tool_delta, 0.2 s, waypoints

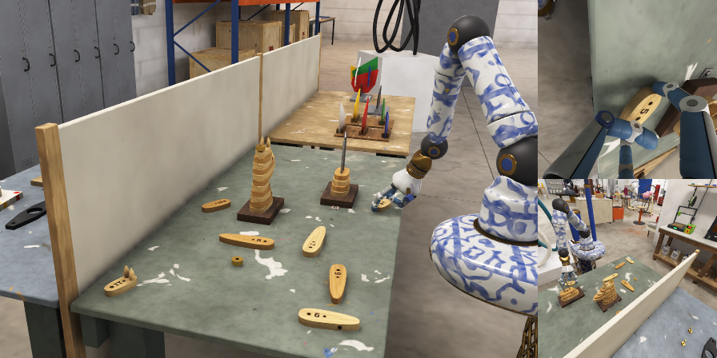R 387 620 1441, -36 89 29, -69 -46 55, 70, tips 0 28 103, 45 22 149, -46 22 149. Base. Camera 627, 1 35 94, 100 -3 0

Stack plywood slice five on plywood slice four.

R500507490500500499485t500500500i483497499m517497499
